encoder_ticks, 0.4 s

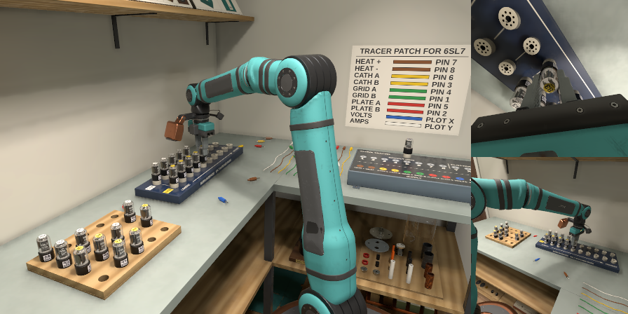R joints 50 9 96 0 75 -99, 503 -517 98, 0 1 -100, -75 66 0, 28. Base. Camera 227 745 514, 11 -94 -33, -99 -11 -2
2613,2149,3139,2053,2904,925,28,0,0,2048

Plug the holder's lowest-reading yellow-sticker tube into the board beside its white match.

2610,2150,3150,2049,2890,929,0,0,0,2048
